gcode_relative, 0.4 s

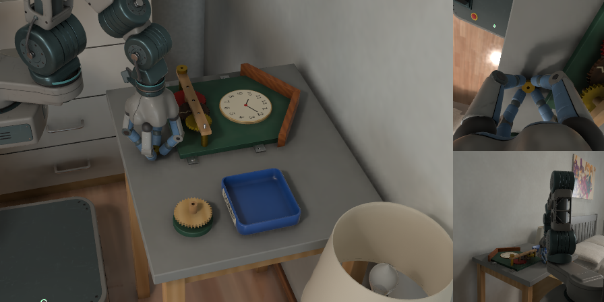R 398 -239 4, 0 0 -100, 93 -38 0, 22, tips 0 -21 157, 20 0 157, 0 20 157, -21 0 157. Base. Camera 256 -1266 937, 21 71 -67, 97 -25 4

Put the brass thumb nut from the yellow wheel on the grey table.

G91 G1 X-0.3 Y0.4 Z0.2 A0.1 B0.0 C-0.3 S36.9
M100 (thumb) 0.0 -8.7 -0.4
M100 (index) 10.5 0.0 0.6
M100 (middle) 0.0 9.4 0.4
M100 (ring) -7.0 0.0 0.5
